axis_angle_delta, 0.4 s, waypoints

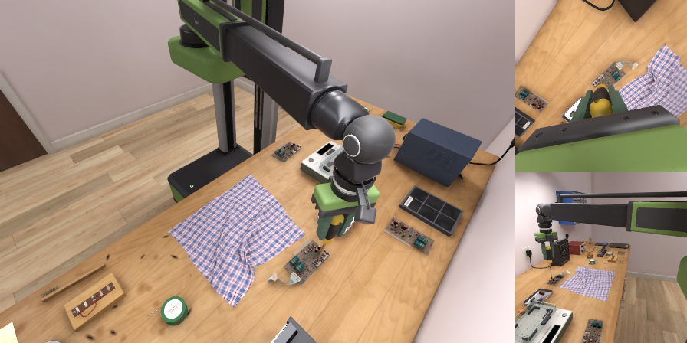R 316 839 163, 0 0 -100, 84 -54 -1, 33. Camera 654 931 646, -51 -49 -70, -71 70 3

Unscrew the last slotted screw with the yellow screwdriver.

position: 0.1 0.0 1.4; rotation: -0.87 -0.46 -0.16 0.2; gripper: 2.3
